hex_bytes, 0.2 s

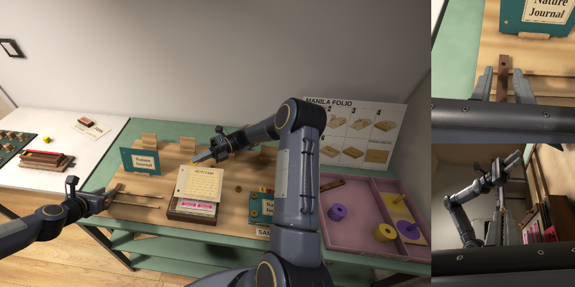R -72 561 470, -88 12 -46, 3 98 20, 2. L -392 647 395, 14 61 78, 98 -1 -17, 29. Base. Camera 713, 0 71 70, 100 0 0

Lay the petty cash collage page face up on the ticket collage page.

79C8928C18D480192CFFF8008077FF800800800BCF800800800
